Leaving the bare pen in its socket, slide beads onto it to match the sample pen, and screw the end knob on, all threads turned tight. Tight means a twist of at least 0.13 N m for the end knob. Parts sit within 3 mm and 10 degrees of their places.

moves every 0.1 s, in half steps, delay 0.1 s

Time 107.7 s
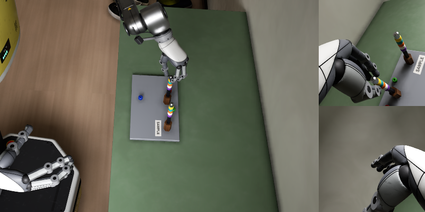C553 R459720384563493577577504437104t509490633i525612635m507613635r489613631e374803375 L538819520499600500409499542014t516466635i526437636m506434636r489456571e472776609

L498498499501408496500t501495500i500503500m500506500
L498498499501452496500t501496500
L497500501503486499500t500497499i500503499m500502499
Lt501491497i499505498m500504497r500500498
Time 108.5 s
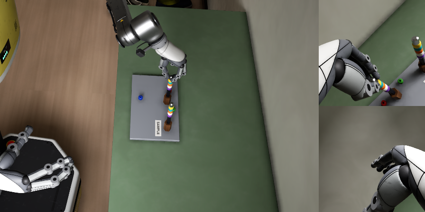C553 R459720383563492577577504437104t509490633i525612635m507613635r489613631e374803375 L538819520500600501409499542004t517460633i526441635m507439635r489456567e473777608

L498498506497614501500t501487496i498507498m500507497r500500497
L501498504497606503500t501486495r500499497
L501498504497602503500t501487496r500499497e544402500
L503498505497600501500t501488496r500499497
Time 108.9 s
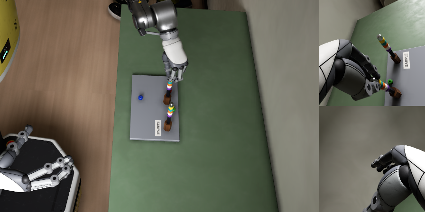C553 R459720384563492577577504437104t509490633i525612635m507613635r489613631e374803375 L538819520500600502465498594004t517460634i525441635m507439635r489455563e479757613

L503498505497600501500t500488496
L499498502497606501500t500488496r500499498
L498496499499612504500t500488496
L500496500499616504500t500488496r500499499
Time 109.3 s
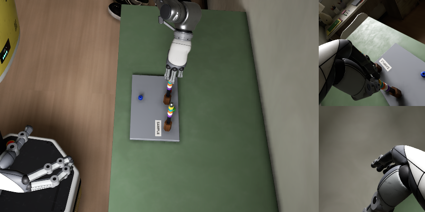C553 R459720384563493577577504437104t509490633i525612635m507613635r489613631e374803375 L539819520502600500529499596004t517460634i525441635m507439635r489454561e486753606

L500498500501618503500t500488496
L498498499502618501500t500488496e553480381
L498496499504612501500t500488496
L497496501504574501500t500488496m500506498
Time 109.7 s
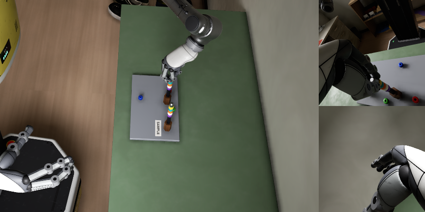C553 R459720383563493577577504437104t509490633i525612635m507613635r489613631e374803375 L539819520501600499590500543004t517460634i526440636m507439635r489454560e497752585

L497496503504532501500t500490497i499507497m500504498
L498496506t500496499i499503499m500501500
Lt500501500i499500500m500499500
Li499500500m500498500
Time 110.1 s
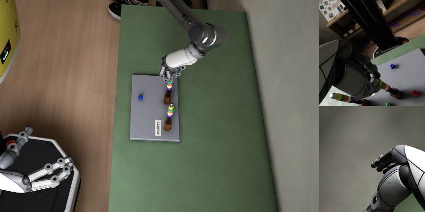C553 R459720384563493577577504437104t509490633i525612635m507613635r489613631e374803375 L539819520500600500598500521005t517461634i526439636m506440635r489454560e500750576

Lt500501500i500500499m500498500
Li500499500m500498500
Lt500502500i500497500m500496500
Lt499507500i500492500m500493500r500501503
Lr500502506
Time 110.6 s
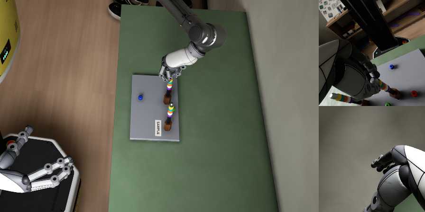C553 R459720384563493577577504437104t509490633i525612635m507613635r489613631e374803375 L539819520500600500598500521011t516463634i526436636m506436635r489454560e501750576

Lt499504500r500503507
Li500499500m500498500r500501506
Lr500501505
Lr500500503
